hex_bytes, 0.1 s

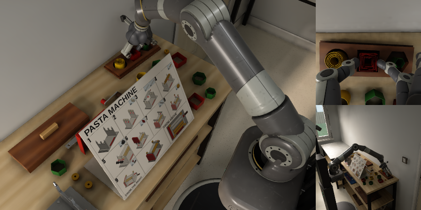R -65 865 975, -19 96 22, 65 -4 76, 42, tips 0 -34 176, 30 117 164, 0 32 178, -30 114 166. Base. Camera 915, 4 79 61, 100 -5 0

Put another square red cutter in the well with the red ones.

800800800800800800D198007F080780080080080081280A8007E0825800800800
